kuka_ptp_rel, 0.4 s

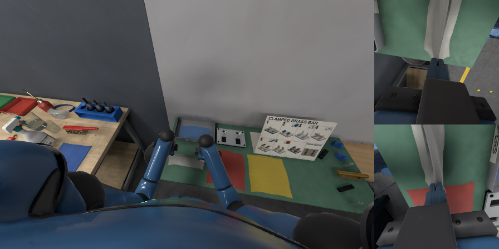R joints -29 3 105 0 -107 -61, 406 -36 955, 1 1 -100, 100 -1 1, 2. L joints -10 -3 111 0 -108 -81, 408 159 955, 1 0 -100, -100 1 -1, 2. Torso joints 815. Base. Head 9 54. Camera 102 11 1731, 58 9 -81, 15 -99 0

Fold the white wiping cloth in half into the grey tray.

R: PTP_REL {A1 -0.31, A2 -0.02, A3 7.04, A4 -3.27, A5 -2.32, A6 -0.99}
R: GRIP(1.0)
L: PTP_REL {A1 -1.10, A2 -0.14, A3 7.15, A4 -0.98, A5 -0.98, A6 1.21}
L: GRIP(0.0)
